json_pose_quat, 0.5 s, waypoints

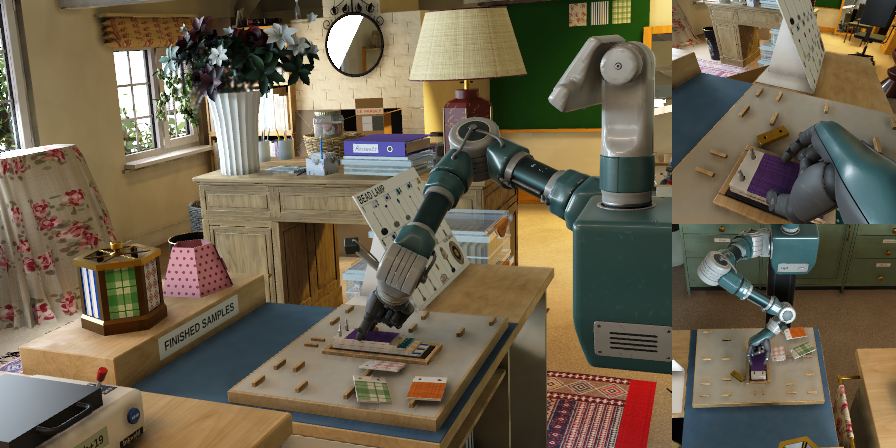R 532 -150 63, 53 0 -85, -1 -100 0, 22, tips 15 24 124, 15 77 126, 6 45 63, -10 43 56, -22 42 51. Camera -43 1227 597, 40 -89 -21, -91 -40 -6
{"arm": {"position": [0.532, -0.150, 0.063], "rotation": [0.000, -0.961, 0.005, -0.277], "gripper": 0.022, "thumb": [0.015, 0.024, 0.124], "index": [0.015, 0.077, 0.126], "middle": [0.006, 0.045, 0.063], "ring": [-0.010, 0.043, 0.056], "little": [-0.022, 0.042, 0.051]}}

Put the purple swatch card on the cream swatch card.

{"arm": {"position": [0.532, -0.149, 0.063], "gripper": 0.030, "thumb": [0.015, 0.014, 0.124], "index": [0.015, 0.080, 0.125], "middle": [0.006, 0.043, 0.073], "ring": [-0.010, 0.040, 0.064], "little": [-0.021, 0.040, 0.059]}}
